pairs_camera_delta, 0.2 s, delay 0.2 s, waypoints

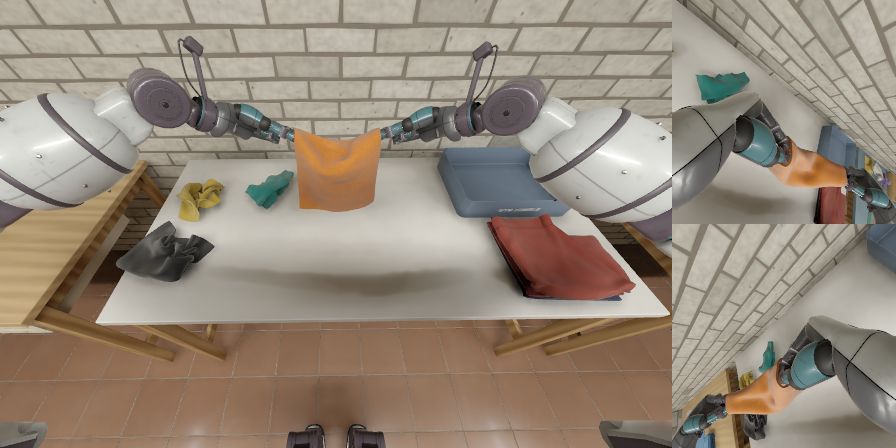R 111 -213 573, -96 17 23, 19 -22 96, 0, tips 19 50 154, 26 66 155, 9 56 80. L -110 -213 572, 95 22 24, 19 22 -96, 0, tips 16 -46 154, 26 -64 155, 9 -55 81. Base. Head 0 52. Camera 1483, 0 -62 -79

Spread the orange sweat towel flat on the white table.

R: position x=+0 y=+4 z=+22 rotation rx=-25.6 ry=-0.5 rz=+5.4 thumb thumb_x=+3 thumb_y=+11 thumb_z=-3 index index_x=+1 index_y=-9 index_z=-3 middle middle_x=+0 middle_y=+0 middle_z=+1 | L: position x=+0 y=+4 z=+22 rotation rx=-25.3 ry=+0.5 rz=-5.7 thumb thumb_x=+5 thumb_y=-12 thumb_z=-3 index index_x=+0 index_y=+8 index_z=-2 middle middle_x=+0 middle_y=+1 middle_z=+1 | base forward=+0 left=+0 turn_left=+0.0 | head pan=+0.1 tilt=+0.0
